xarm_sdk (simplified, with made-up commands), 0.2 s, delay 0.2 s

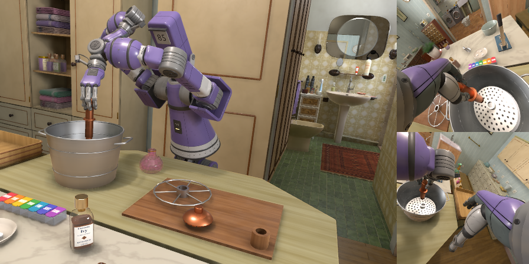R 345 -136 444, 0 0 -100, 97 -25 0, 96, tips 15 -12 123, 21 106 124, 4 106 125, -13 107 122. L 560 25 286, 0 0 -100, -72 -70 0, 21, tips 15 -27 124, 21 -62 125, 4 -64 126, -12 -58 121. Base. Camera 1160 1014 505, -76 -60 -25, -63 77 9
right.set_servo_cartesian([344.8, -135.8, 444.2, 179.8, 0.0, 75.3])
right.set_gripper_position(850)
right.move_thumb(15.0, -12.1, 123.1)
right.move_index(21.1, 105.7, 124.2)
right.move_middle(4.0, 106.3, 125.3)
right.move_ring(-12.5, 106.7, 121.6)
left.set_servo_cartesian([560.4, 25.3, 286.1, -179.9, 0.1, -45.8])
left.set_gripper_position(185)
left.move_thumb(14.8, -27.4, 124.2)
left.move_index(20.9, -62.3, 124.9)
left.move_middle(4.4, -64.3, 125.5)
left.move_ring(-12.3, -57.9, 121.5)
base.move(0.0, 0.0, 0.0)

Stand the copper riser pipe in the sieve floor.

right.set_servo_cartesian([344.9, -135.7, 444.0, 179.9, 0.0, 75.4])
right.move_thumb(14.9, -12.0, 123.1)
left.set_servo_cartesian([562.2, 9.0, 219.4, -180.0, 0.0, -45.8])
left.set_gripper_position(51)
left.move_thumb(15.4, -43.8, 119.9)
left.move_index(20.3, -52.8, 121.9)
left.move_middle(4.8, -56.5, 122.6)
base.move(-0.2, 0.0, 0.0)
